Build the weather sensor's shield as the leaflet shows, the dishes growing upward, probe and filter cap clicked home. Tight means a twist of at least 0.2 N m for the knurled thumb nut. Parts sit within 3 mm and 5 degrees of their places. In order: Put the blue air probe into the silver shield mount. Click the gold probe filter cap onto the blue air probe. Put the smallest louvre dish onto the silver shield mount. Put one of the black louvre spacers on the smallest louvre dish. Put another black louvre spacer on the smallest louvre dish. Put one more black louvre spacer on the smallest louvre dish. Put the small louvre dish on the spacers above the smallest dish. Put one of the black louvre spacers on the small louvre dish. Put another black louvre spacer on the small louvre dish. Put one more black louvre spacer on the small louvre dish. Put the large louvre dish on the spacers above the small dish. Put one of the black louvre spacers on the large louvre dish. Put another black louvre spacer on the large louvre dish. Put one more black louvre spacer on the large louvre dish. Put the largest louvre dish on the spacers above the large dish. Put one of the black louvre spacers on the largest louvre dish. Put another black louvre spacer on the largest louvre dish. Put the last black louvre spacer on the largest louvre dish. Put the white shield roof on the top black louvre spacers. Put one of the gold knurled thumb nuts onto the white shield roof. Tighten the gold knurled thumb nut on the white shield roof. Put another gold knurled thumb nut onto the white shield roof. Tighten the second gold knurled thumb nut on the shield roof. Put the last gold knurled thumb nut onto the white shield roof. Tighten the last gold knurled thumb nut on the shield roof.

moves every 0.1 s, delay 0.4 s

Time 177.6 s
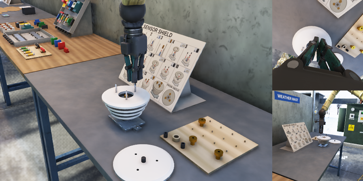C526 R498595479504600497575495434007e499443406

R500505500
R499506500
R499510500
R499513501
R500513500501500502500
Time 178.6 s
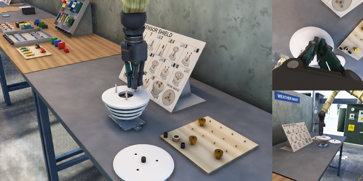C526 R498603479502600498575498434007e501448408

R500501500
hold
hold
hold
hold
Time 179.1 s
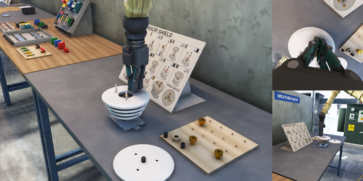C526 R498605478500600500575500434007e503450407

R500500500
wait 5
R500500500500500500510
hold
hold
hold
hold
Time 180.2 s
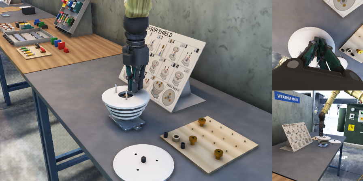C526 R498605478500600500575500434009e503450407

R499496500
R499491500
R500483499
R501474498
R504473494500498500500e500488476
R508479487500495500500e504494472
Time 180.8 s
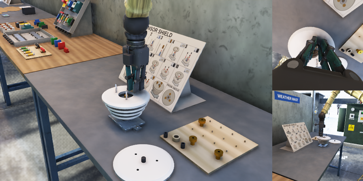C526 R498604478500600500575500434017e502449406

R515494478500492500500e509501470
R521509471500490500500e513510470
R525521466499489500500e516517471
R527528463499488500500e517521473
R526532463500487500500e517523474
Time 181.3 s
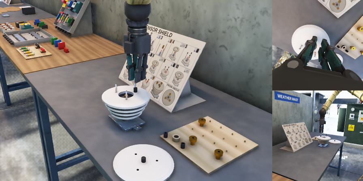C526 R501593474500600500579500438017e504444393

R526535463500487499500e516525476
R524535466500489499500e514525480
R520534472500490499500e512524485
R514530480500493500500
R508524488500496500500
